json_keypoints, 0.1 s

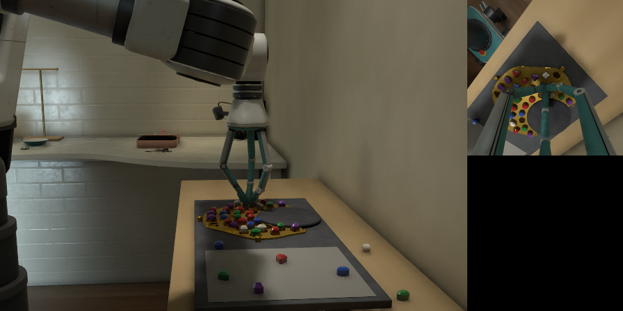R 436 235 39, 0 0 -100, 93 37 0, 0, tips 0 -4 199, 5 4 200, -6 4 199. Base. Camera 468 -741 301, -6 98 -17, 100 6 0
{"arm": {"points": [436.0, 234.7, 159.2, 427.0, 230.9, 39.1, 445.6, 238.2, 39.2], "thumb": [0.0, -4.0, 199.1], "index": [5.1, 3.9, 200.0], "middle": [-5.9, 3.9, 199.5]}, "base": [0.0, 0.0, 0.000]}

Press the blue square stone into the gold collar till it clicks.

{"arm": {"points": [435.7, 232.7, 142.7, 426.6, 228.7, 22.7, 445.2, 236.1, 22.7], "thumb": [0.0, 3.0, 197.1], "index": [-4.7, -2.3, 196.4], "middle": [2.8, -2.3, 196.1]}, "base": [0.0, 0.1, 0.000]}
